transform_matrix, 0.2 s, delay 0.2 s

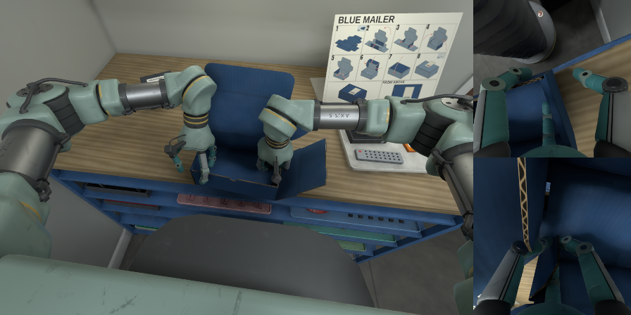R 458 -52 878, 12 -4 -99, 44 90 2, 2, tips 0 -7 146, 5 8 146, -7 8 147. L 403 163 902, -34 5 -94, -6 100 7, 77, tips 0 46 146, 39 -22 146, -36 -33 146. Base. Head 7 55. Camera 95 7 1430, 57 7 -82, 13 -99 0
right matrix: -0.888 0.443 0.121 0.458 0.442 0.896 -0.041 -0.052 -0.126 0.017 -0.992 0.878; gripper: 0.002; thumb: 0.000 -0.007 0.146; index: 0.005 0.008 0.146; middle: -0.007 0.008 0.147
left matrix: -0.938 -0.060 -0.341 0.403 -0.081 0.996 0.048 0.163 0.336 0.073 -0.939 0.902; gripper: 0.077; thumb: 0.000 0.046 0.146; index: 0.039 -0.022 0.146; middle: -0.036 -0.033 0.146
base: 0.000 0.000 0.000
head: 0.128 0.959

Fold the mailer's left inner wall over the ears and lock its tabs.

right matrix: -0.889 0.443 0.116 0.458 0.440 0.897 -0.052 -0.056 -0.127 0.005 -0.992 0.867; gripper: 0.000; thumb: 0.000 -0.005 0.145; index: 0.005 0.002 0.145; middle: -0.005 0.003 0.145
left matrix: -0.931 -0.080 -0.356 0.401 -0.110 0.992 0.065 0.169 0.348 0.099 -0.932 0.897; gripper: 0.060; index: 0.039 -0.023 0.146; middle: -0.035 0.002 0.142
head: 0.130 0.958
